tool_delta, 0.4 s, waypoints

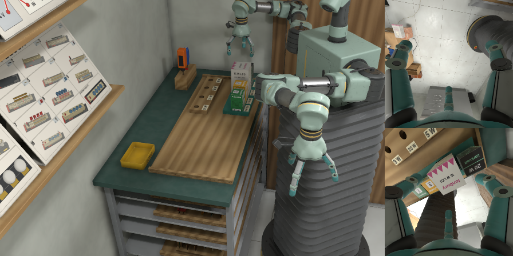R 188 974 2091, 0 100 0, 97 0 24, 112, tips 0 -64 147, 55 32 147, -56 32 147. L 280 884 1006, 0 100 0, -36 0 93, 142, tips 0 82 147, 71 -41 147, -71 -41 147. Base. Camera 1241, -4 57 82, 100 6 0

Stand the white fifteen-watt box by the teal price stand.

done
